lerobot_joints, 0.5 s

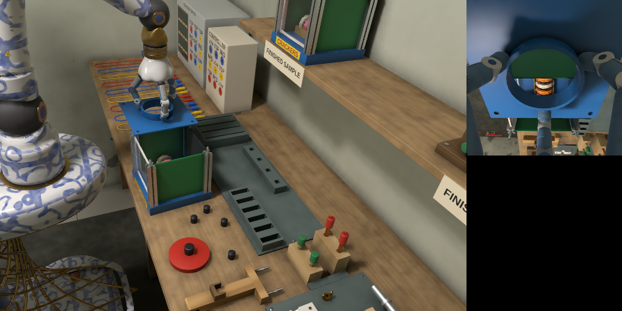R joints -68 2 -62 122 2 57 32, 388 43 202, -1 0 -100, 89 -45 -1, 81, tips 0 -49 146, 41 24 146, -41 24 146. Torso joints 471. Base. Camera 168 -888 737, 36 72 -59, 91 -40 7
{"j1.pos": -67.7, "j2.pos": 2.0, "j3.pos": -61.5, "j4.pos": 122.5, "j5.pos": 2.4, "j6.pos": 57.0, "j7.pos": 31.7, "grip.pos": 57, "thumb_x.pos": 0.0, "thumb_y.pos": -49.2, "thumb_z.pos": 146.3, "index_x.pos": 41.5, "index_y.pos": 24.2, "index_z.pos": 146.3, "middle_x.pos": -41.1, "middle_y.pos": 24.1, "middle_z.pos": 146.3, "t1.pos": 471.1, "forward.pos": 0.0, "left.pos": 0.0, "turn_left.pos": 0.0}

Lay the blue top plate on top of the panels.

{"j1.pos": -59.6, "j2.pos": 2.8, "j3.pos": -65.5, "j4.pos": 122.1, "j5.pos": 3.2, "j6.pos": 57.2, "j7.pos": 19.2, "grip.pos": 46, "thumb_x.pos": 0.0, "thumb_y.pos": -26.7, "thumb_z.pos": 141.7, "index_x.pos": 12.8, "index_y.pos": 8.0, "index_z.pos": 138.2, "middle_x.pos": -11.6, "middle_y.pos": 6.8, "middle_z.pos": 137.4, "t1.pos": 471.1, "forward.pos": 0.1, "left.pos": -0.2, "turn_left.pos": 0.0}
